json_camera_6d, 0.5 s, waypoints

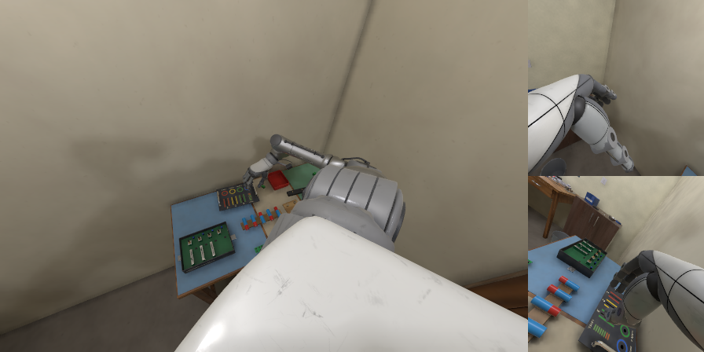R -46 51 860, -22 77 60, -87 12 -47, 38, tips 14 24 134, 25 80 136, 6 77 135, -11 78 132. L -417 271 -160, -13 -9 99, 99 2 13, 104, tips 9 10 133, 25 -112 135, 7 -113 135, -11 -113 131. Base. Head -58 47. Camera 823, 0 -68 -74
{"right": {"position": [-0.046, 0.051, 0.860], "rotation": [0.432, 0.631, -0.644, -0.874, 0.115, -0.473], "gripper": 0.038, "thumb": [0.014, 0.024, 0.134], "index": [0.025, 0.080, 0.136], "middle": [0.006, 0.077, 0.135], "ring": [-0.011, 0.078, 0.132]}, "left": {"position": [-0.417, 0.271, -0.160], "rotation": [0.030, -0.996, -0.083, 0.991, 0.019, 0.131], "gripper": 0.104, "thumb": [0.009, 0.010, 0.133], "index": [0.025, -0.112, 0.135], "middle": [0.007, -0.113, 0.135], "ring": [-0.011, -0.113, 0.131]}, "base": [0.000, 0.000, 0.000], "head": [-1.004, 0.828]}

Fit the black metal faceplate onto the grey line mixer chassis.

{"right": {"position": [-0.054, 0.040, 0.943], "rotation": [0.431, 0.631, -0.645, -0.874, 0.115, -0.472], "gripper": 0.036, "thumb": [0.014, 0.025, 0.134], "index": [0.025, 0.077, 0.135], "middle": [0.006, 0.077, 0.135], "ring": [-0.011, 0.078, 0.132]}, "left": {"position": [-0.418, 0.270, -0.159], "rotation": [0.030, -0.996, -0.085, 0.991, 0.019, 0.131], "gripper": 0.104, "thumb": [0.009, 0.010, 0.133], "index": [0.025, -0.112, 0.135], "middle": [0.007, -0.113, 0.135], "ring": [-0.011, -0.113, 0.131]}, "base": [0.000, 0.000, 0.000], "head": [-1.003, 0.828]}
